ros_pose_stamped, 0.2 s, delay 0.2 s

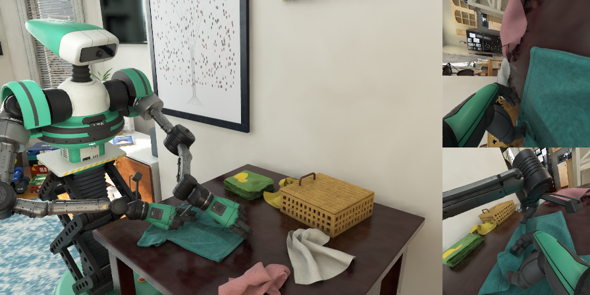R 465 87 770, -7 87 -48, 99 10 4, 44, tips 15 18 125, 24 77 125, 6 77 125, -10 40 66, -21 39 59. L 672 129 763, 9 66 -75, -99 10 -4, 47, tips 14 -14 124, 24 -76 126, 6 -76 125, -10 -41 63, -22 -40 57. Camera 1264 -603 1352, -63 71 -32, 75 66 -3
right_pose: {position: {x: 0.4654, y: 0.0873, z: 0.7702}, orientation: {x: -0.568, y: -0.648, z: -0.354, w: 0.365}}
right_gripper: {position: 0.0442}
right_thumb: {thumb_x: 0.0146, thumb_y: 0.0177, thumb_z: 0.1248}
right_index: {index_x: 0.0235, index_y: 0.0766, index_z: 0.1252}
right_middle: {middle_x: 0.0061, middle_y: 0.0772, middle_z: 0.1252}
right_ring: {ring_x: -0.0098, ring_y: 0.0403, ring_z: 0.0657}
right_little: {little_x: -0.0214, little_y: 0.0390, little_z: 0.0587}
left_pose: {position: {x: 0.6718, y: 0.1294, z: 0.7629}, orientation: {x: -0.634, y: 0.688, z: 0.225, w: 0.272}}
left_gripper: {position: 0.0475}
left_thumb: {thumb_x: 0.0143, thumb_y: -0.0138, thumb_z: 0.1242}
left_index: {index_x: 0.0240, index_y: -0.0760, index_z: 0.1258}
left_middle: {middle_x: 0.0064, middle_y: -0.0765, middle_z: 0.1254}
left_ring: {ring_x: -0.0100, ring_y: -0.0405, ring_z: 0.0631}
left_little: {little_x: -0.0218, little_y: -0.0396, little_z: 0.0570}

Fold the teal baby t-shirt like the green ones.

right_pose: {position: {x: 0.4633, y: 0.0811, z: 0.7709}, orientation: {x: -0.568, y: -0.648, z: -0.354, w: 0.365}}
right_gripper: {position: 0.0454}
right_thumb: {thumb_x: 0.0148, thumb_y: 0.0169, thumb_z: 0.1248}
right_index: {index_x: 0.0233, index_y: 0.0768, index_z: 0.1252}
right_middle: {middle_x: 0.0061, middle_y: 0.0775, middle_z: 0.1253}
right_ring: {ring_x: -0.0099, ring_y: 0.0404, ring_z: 0.0656}
right_little: {little_x: -0.0210, little_y: 0.0390, little_z: 0.0592}
left_pose: {position: {x: 0.6776, y: 0.1274, z: 0.7631}, orientation: {x: -0.634, y: 0.689, z: 0.224, w: 0.273}}
left_gripper: {position: 0.0506}
left_thumb: {thumb_x: 0.0156, thumb_y: -0.0112, thumb_z: 0.1240}
left_index: {index_x: 0.0240, index_y: -0.0763, index_z: 0.1258}
left_middle: {middle_x: 0.0063, middle_y: -0.0767, middle_z: 0.1253}
left_ring: {ring_x: -0.0100, ring_y: -0.0406, ring_z: 0.0663}
left_little: {little_x: -0.0214, little_y: -0.0395, little_z: 0.0589}
